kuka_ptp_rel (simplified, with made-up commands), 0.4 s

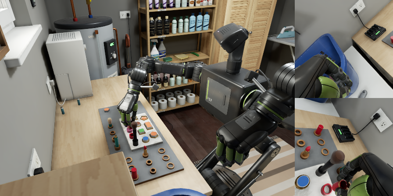R joints 99 35 -83 97 79 -69 32, 560 -68 117, -1 -1 -100, 84 55 -1, 12, tips 15 32 124, 24 58 125, 6 60 126, -10 43 56, -22 41 51. L joints 131 69 -87 84 96 -95 7, 478 421 304, 0 1 -100, -98 19 0, 0, tips 15 -41 123, 24 -49 125, 6 -50 125, -10 -41 61, -22 -40 55. Torso joints 338. Camera 786 659 674, -34 -80 -49, -91 41 -3

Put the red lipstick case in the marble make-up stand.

R: PTP_REL {A1 -1.67, A2 0.20, A3 -2.36, A4 1.61, A5 -3.39, A6 2.20, A7 3.90}
R: GRIP(0.0)
R: SET_thumb({thumb_x -1.0, thumb_y -4.9, thumb_z 1.1})
R: SET_index({index_x 0.5, index_y 2.3, index_z 0.7})
R: SET_middle({middle_x 0.2, middle_y 2.0, middle_z 1.1})
L: PTP_REL {A1 0.10, A2 -0.01, A3 0.04, A4 -0.16, A5 0.03, A6 -0.12, A7 -0.12}
SET_torso({t1 -0.9})
